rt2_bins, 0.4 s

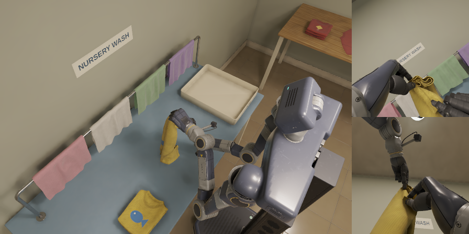R 516 -12 1144, 74 52 42, -35 -24 91, 0, tips 15 40 125, 17 51 125, 6 45 63, -10 43 56, -22 42 51. L 530 11 1232, 72 -18 -67, -65 17 -74, 0, tips 15 -39 125, 16 -54 126, 6 -45 62, -10 -44 55, -22 -42 50. Base. Camera 89 646 2218, 34 -51 -79, -81 -59 3

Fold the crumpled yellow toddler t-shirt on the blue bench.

0 128 128 128 128 128 128 255 128 128 128 128 128 128 128 128 128 128 128 128 128 128 128 123 133 140 132 144 128 255 126 141 135 125 115 136 128 128 128 128 128 128 128 128 128 128 128 128
